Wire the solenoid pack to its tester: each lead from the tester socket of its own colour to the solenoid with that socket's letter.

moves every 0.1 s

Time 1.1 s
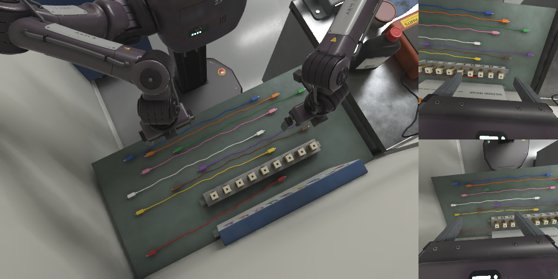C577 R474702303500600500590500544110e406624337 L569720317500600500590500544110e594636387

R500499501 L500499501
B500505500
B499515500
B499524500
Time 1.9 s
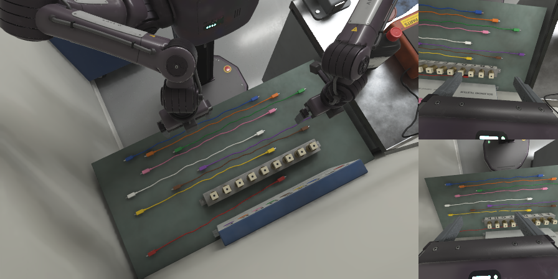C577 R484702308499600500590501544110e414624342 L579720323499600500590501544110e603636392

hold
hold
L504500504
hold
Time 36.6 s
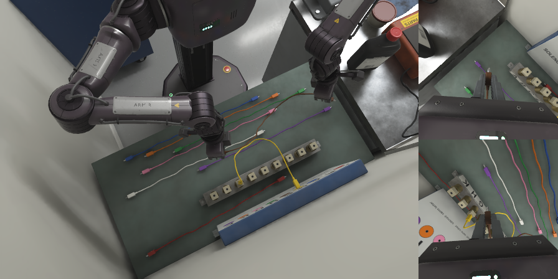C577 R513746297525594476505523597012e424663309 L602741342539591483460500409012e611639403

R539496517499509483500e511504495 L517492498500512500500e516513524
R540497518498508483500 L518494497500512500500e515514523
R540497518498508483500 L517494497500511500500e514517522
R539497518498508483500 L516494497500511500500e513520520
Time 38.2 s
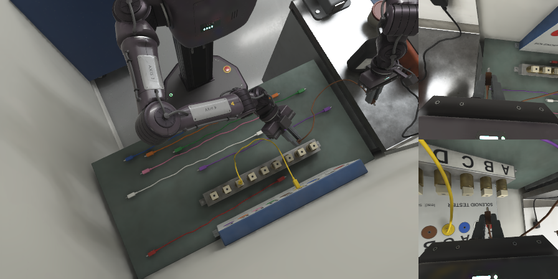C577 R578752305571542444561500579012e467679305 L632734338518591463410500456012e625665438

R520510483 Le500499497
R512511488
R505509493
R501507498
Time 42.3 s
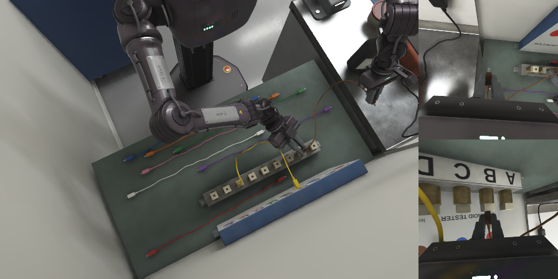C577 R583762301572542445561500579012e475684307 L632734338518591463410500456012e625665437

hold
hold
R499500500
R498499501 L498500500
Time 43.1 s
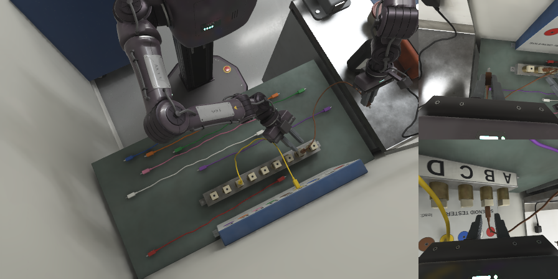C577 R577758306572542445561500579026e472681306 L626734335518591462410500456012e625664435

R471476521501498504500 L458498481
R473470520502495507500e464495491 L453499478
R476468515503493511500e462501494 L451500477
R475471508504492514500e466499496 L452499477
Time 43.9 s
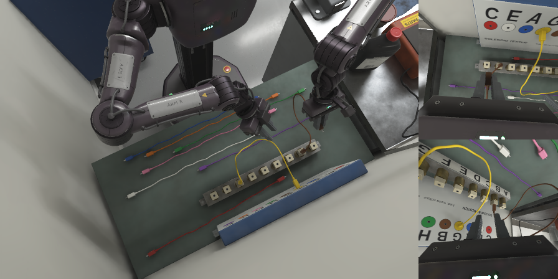C577 R550742311561572466540510591026e442673303 L585734315519591463410500456012e616651400

R456503488504491516500e468488506 L452499478
R456502488504491515500e469487508 L454500476
R457503489505491515500e474490508 L457502473
R457503489505491516500e477491508 L462504468
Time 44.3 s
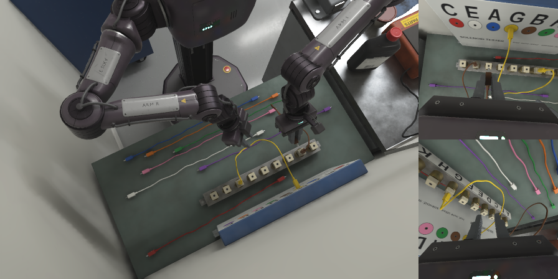C577 R530744305546586479524511597026e428668307 L565734303519591463410500456012e604649381

R457503489504491516500e483493507 L467506463
R457502489504491516500e486494506 L472508461
R456501489504491516500e488492506 L476509460
R456502489504491516500 L484511462
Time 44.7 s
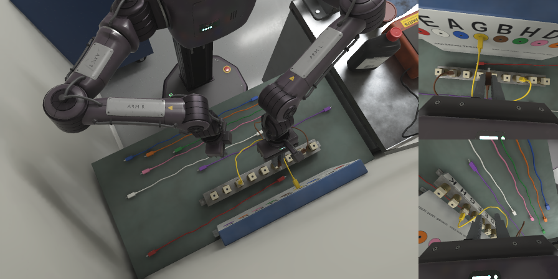C577 R510745300527596490507508599026e420665310 L553739285519591463410500456012e588653366

R457502489504491515500 L494513467
R459501489504491515500e500486503 L503513472
R461501490503492515500e504476504 L510510478
R467499492502493512500e507481503 L510505485
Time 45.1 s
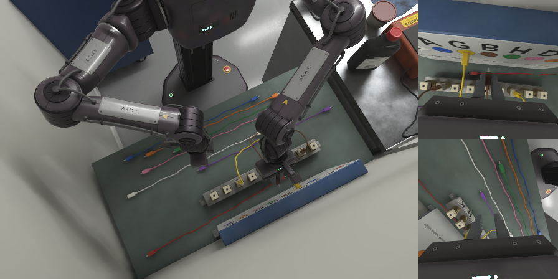C577 R492746295507600498493503600026e419659312 L554744273519591463410500456012e579658360

R476499495502495509500e505491501 L507502492
R486499497501497505500 L503500496
hold
R500500501500500501500
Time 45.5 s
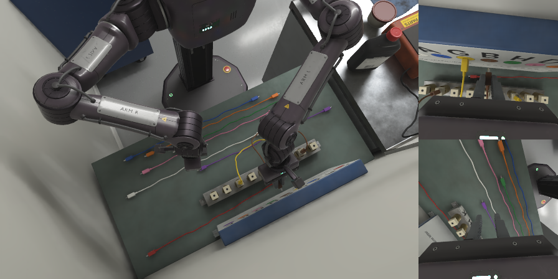C577 R487745293500600500489500599026e419656313 L555744271519591463410500456012e578660359

hold
R501499502
hold
hold
R501499502 L502499503
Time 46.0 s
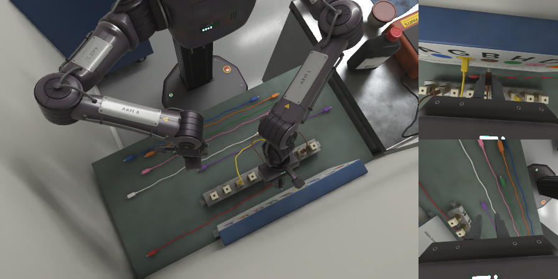C577 R487746294500600500489500599026e419656313 L555744271519591463410500456012e578660359

R502499502
hold
L501499502
hold
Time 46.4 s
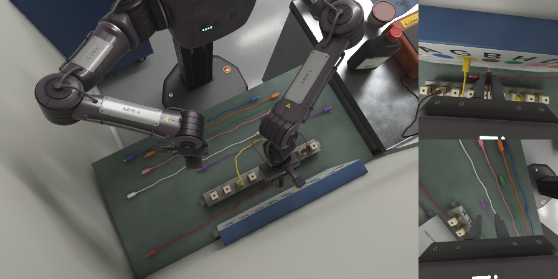C577 R488745294500600500489500599026e420656313 L556744271519591463410500456012e579660359

hold
L501499498
L503499493
L504499492
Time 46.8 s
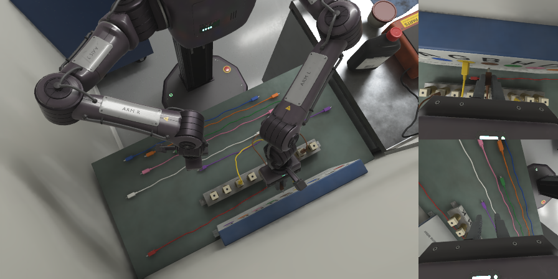C577 R488745294500600500489500599026e419656313 L557744269519591463410500456012e577660359

L504499493
L504499495
L504499497
L503499497
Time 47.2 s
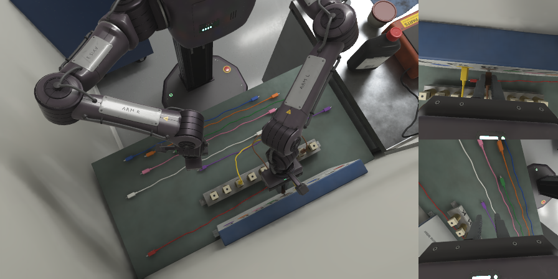C577 R488745294500600500489500599026e420656313 L557744267518591463410500456012e575661358

hold
hold
L505499494
L507499490
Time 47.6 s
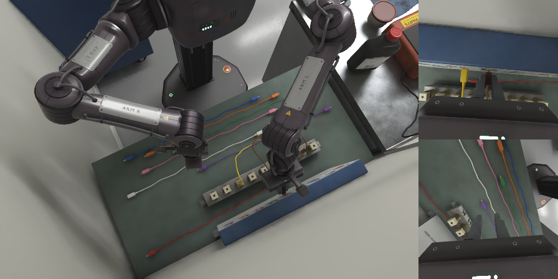C577 R488745294500600500489500599026e420656313 L558744266518591464410500456012e574662357

L508499488
L508499489
hold
L507500490
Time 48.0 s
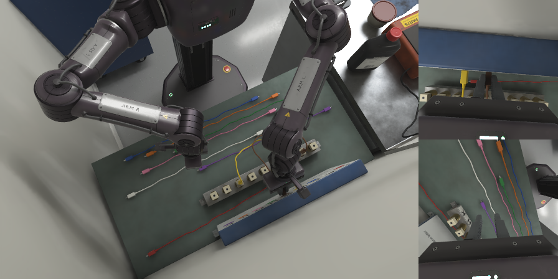C577 R487745295500600500489500599026e420656313 L558744265518592465410501457012e572663356

L505499493
L504499497
L503499499
L502499500
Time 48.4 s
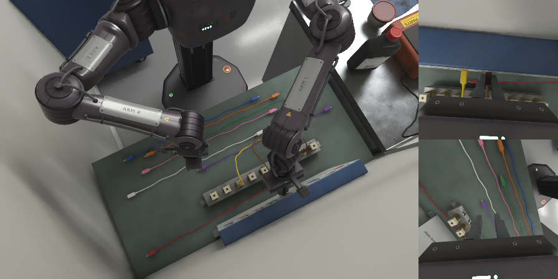C577 R488746293500600500489500599026e420656313 L558744265518591464410500456012e574662357

L501499501
L501499502
hold
hold
L501499502500500500514
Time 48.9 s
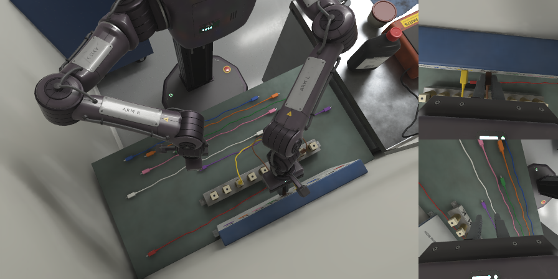C577 R488746294500600500489500599026e420656313 L558744265518591463410500456012e575662357

hold
hold
hold
R501500502
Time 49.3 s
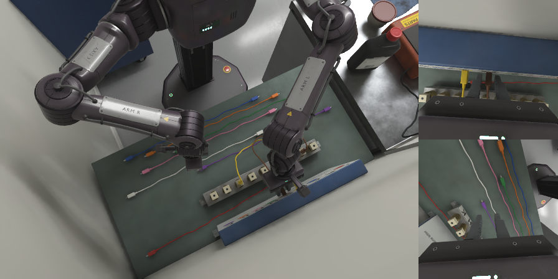C577 R488745294500600500489500599026e420656313 L558744265518591463410500456026e575662358

R503502502499499501500 L499495504
R506506502499498503500 L498490506
R511511501499496505500 L497482512500499500500e502488504
R515515501498494507500 L497476518500497500500e506483508
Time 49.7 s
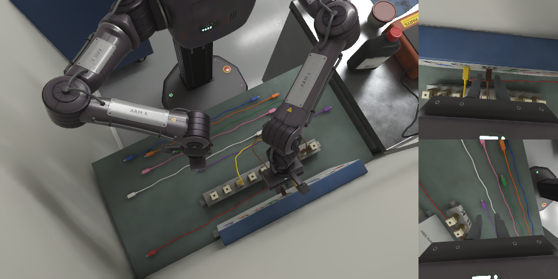C577 R490749294496600499486500599026e425656310 L557740268519591463410500456026e576658359

R517518502497492508500 L500478528500493501500e512484510
R518519502497492508500 L503485537500489501500e516486512
R518519501498492508500 L507493543500486501500e515484514
R516519500497492508500e545502496 L509501547501483502500e512482515
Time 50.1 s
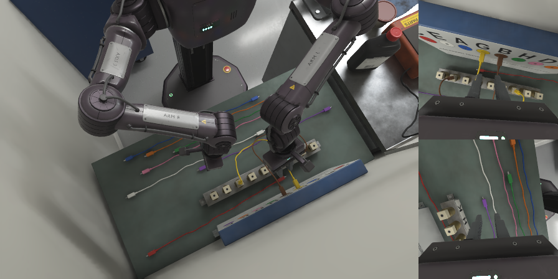C577 R498757294484599494474501597026e444657306 L558733282523591466418499443026e583650365

R511520500497492508500e544499500 L511505549501481502500e510483514
R505521499497493508500e538503501 L511504549501481501500e508483514
R499522498497493508500 L510504549501481501500e506482515
R494522497497493507500 L510505549501481502500e506484515
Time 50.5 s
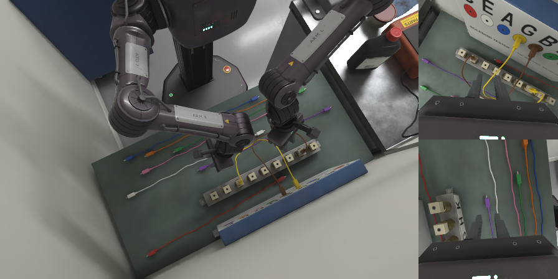C577 R501767293472595488463501593026e460658306 L563735303530592474438498422026e588642372

R493519497498494506500 L512506547501482502500e507487514
R494514498499495505500 L515508544501482502500e508490514
R497507500499497503500 L522511537501481501500e512499511
L529515531501481501500e518508509
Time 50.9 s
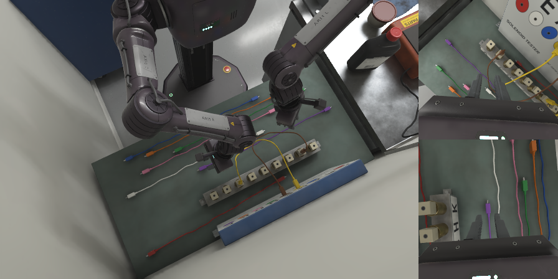C577 R498773292466593484456500590026e465662306 L570739322533593483462497408026e592637379

R500500500 L534519526501481502500e521512509
L537521523501481502500
L538522522501482501500
L538521522501482501500
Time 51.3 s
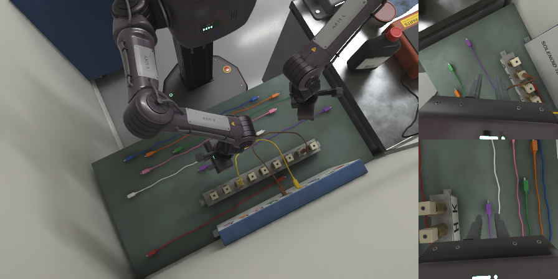C577 R498774291466593484456500590026e466662306 L587748332534594495490498401026e602643384

L538520522501482501500
L537521521500482501500
L535523520500481501500
R499499501 L533525519500481501500
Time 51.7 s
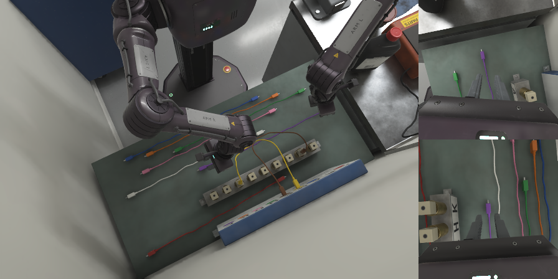C577 R498774291466593484456500590026e465662306 L603758341532595505519499402026e611651390

L526529516501483501500
L519531512501484501500
L511525507500488501500e506522498
L506517504500493501500e506521500
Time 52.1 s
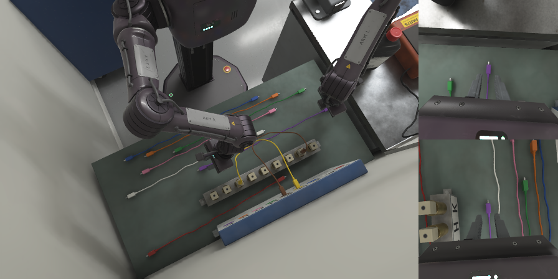C577 R499774291466593484456500590026e465662306 L613771346528595513541500409026e615660392

L502508502500496500500e503513499
hold
hold
hold
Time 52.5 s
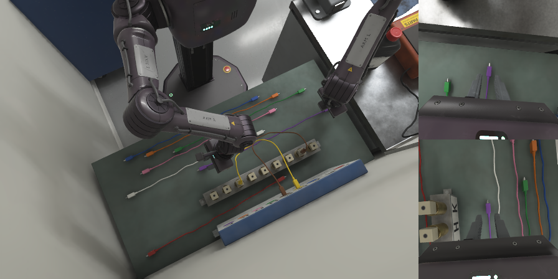C577 R498774291466593484456500590026e465662306 L614773346527595514544500410026e616663392

hold
hold
R499500500 L497499499
R498500500
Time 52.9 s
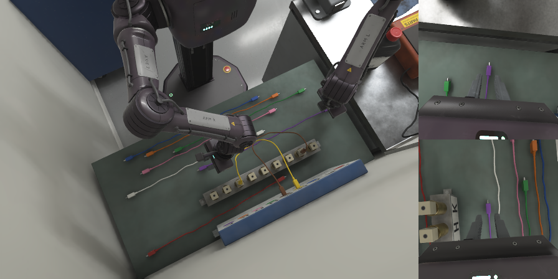C577 R498774291466593484456500590026e465662306 L613773346528595514544500410026e616663391

hold
hold
hold
R497505500 L501505502
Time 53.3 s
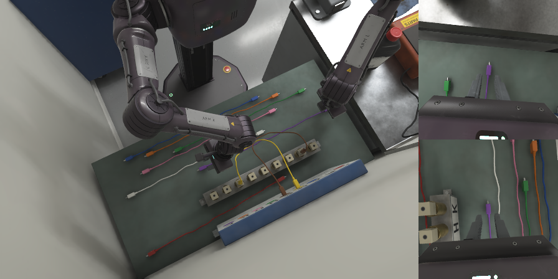C577 R498774291466593483456500590026e465662306 L613773346528595514544500410026e616663391

R495512499 L502512502500501500500e502513499
R492519498 L504519503e504521500
R490523497500501500500 L505523503500501500500
R491521497 L505521503e502519499
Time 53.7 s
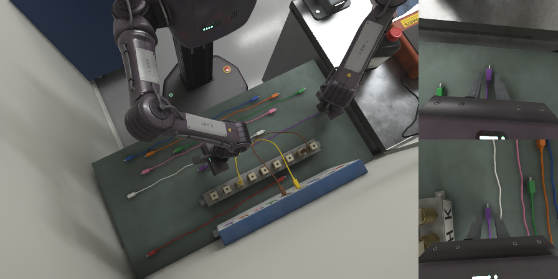C577 R495783290466593484457500590026e465667305 L615782347528595514543501410026e617670391

R493516498 L504517503e502517501
R495510499 L503511503e501512500
R497505500e498508499 L501505502e501506499
R498503500
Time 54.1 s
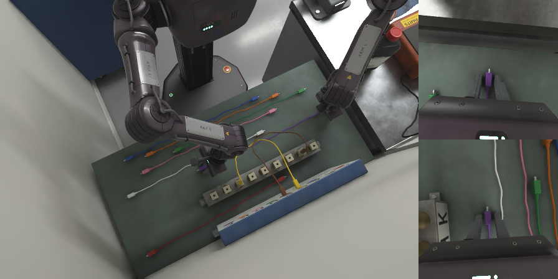C577 R494786289466593484457500590026e464670304 L616787348528595513543500410025e618675392

hold
hold
R498503500500500500474 L499501501500500500474
hold
hold
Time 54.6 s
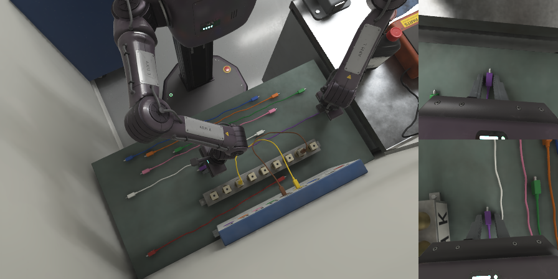C577 R494786289466593484457500590026e464671304 L616787348528595513543500410014e618675392

hold
hold
hold
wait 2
R499500500 L499498500
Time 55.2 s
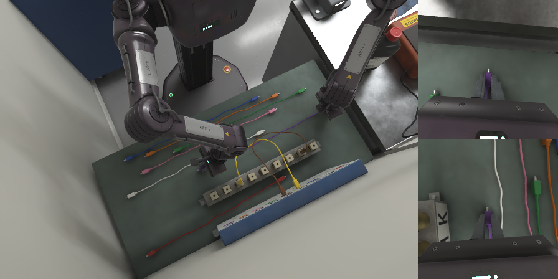C577 R494786289466593484457500590012e464671304 L616787348528595513543500410012e618675392

R500494501 L496492502
R502483502 L492482504
R504472504500499500500 L487471507
R503466504500496500500 L483467506498499501500
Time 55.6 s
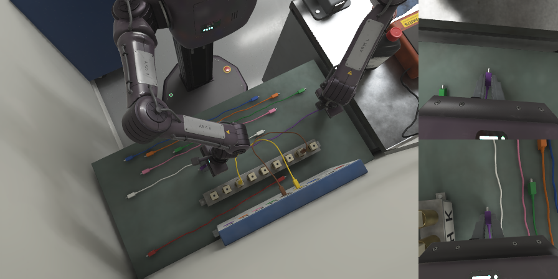C577 R495780289466593484457500590012e463667305 L613780349528595513543500410012e619671395

R499466502500493500500 L480468501495497503500
R495469499500488500500 L478472495492494505500
R490472497500484500500e482477504 L476476489489493507500
R488473496500482500500e480475506 L476477485487492508500
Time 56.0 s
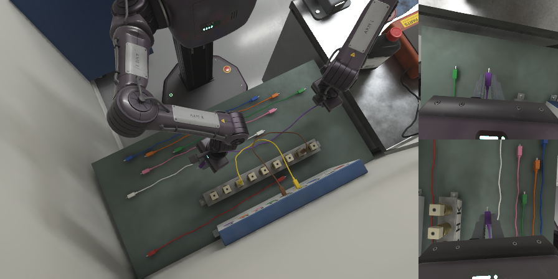C577 R494767290469593479444500583012e456657306 L606768348522597505548494413012e622667403

R487473496500482500500 L475477485487492508500
R487472497500481500500 L475477486487492508500
R488473496500481500500 L475477485487492508500e503496514
R488473496500482500500 L476477485487491508500e502496512
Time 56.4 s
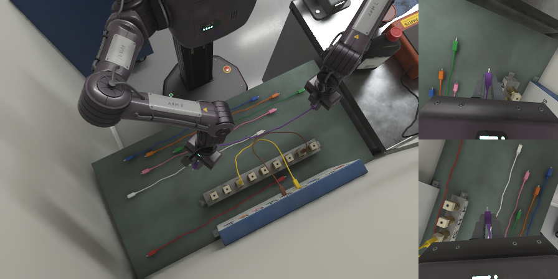C577 R488754287477593470421500561012e444647310 L594757340509599485562483423012e623665410

R488473496500482500500 L476477485487492508500e503499513
R488474496500482500500 L476478484487492508500e503502511
R488477495500482500500 L475480484487492509500e502501509
R489481492500484500500 L472484484486492509500
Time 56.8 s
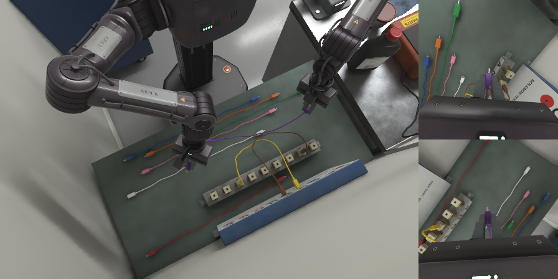C577 R483743285487593465407500537012e429642316 L583748333500594467573478436012e624665415

R491486489500485500500 L469489482486491508500
R491490487500487500500e475511505 L467494481486491508500
R491493485499488500500e476516503 L466496480486491509500
R491494484499488500500e479516503 L466497480486491509500
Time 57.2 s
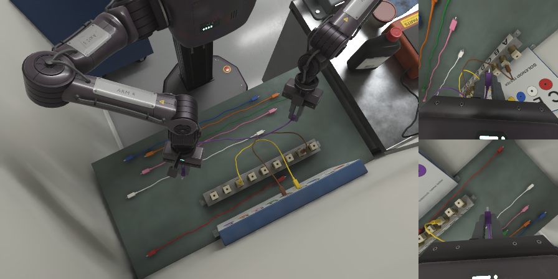C577 R479738279494593463401500517012e417646319 L569745325494585447584476452012e624668413

R491494485500488500500e480516504 L466497481485491509500
R491494485500488500500e482516504 L466496482485491509500
R492493485499488500500e484513505 L467496482485492508500
R492493485499488500500e486514504 L467496482486492508500
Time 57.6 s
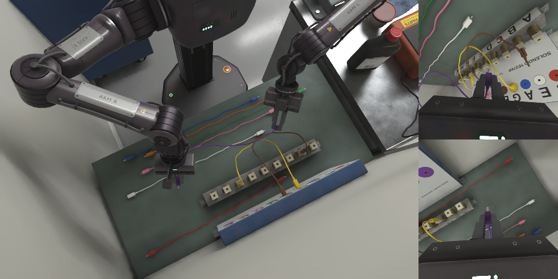C577 R475736272501593462400500498012e408652321 L554743316492570429593479469012e623672404

R492494485500488500500e487514504 L467496481486491509500
R491494485500488500500 L469497480485491509500
R491494485500487500500 L472500480485491508500e485517471
R491495485500487500500e490512504 L479504479486492508500e481502467
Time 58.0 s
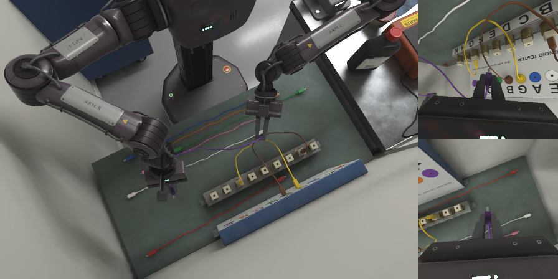C577 R472733265508593464402500480012e402657324 L540743306495553415598487486012e617680391

R489497485500487500500e491514503 L488511477487492508500e474491460
R488498485499487500500e493512503 L496514474487492507500
R489499487499488500500e496508502 L501515470488493506500
R492499490500491500500e498507500 L503514466491495505500
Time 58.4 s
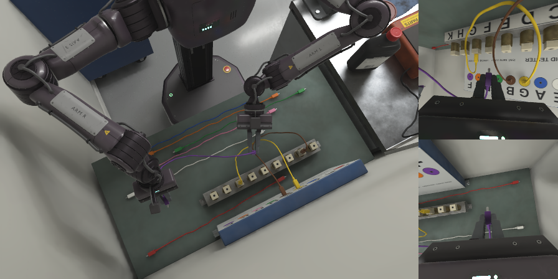C577 R466733258515593466408500461012e397663326 L537749294501536407600497500012e604677373

R496498495500495500500 L503512466494497503500
R499498500500497501500 L502510469497499502500
L502510477
R501499502 L501511486
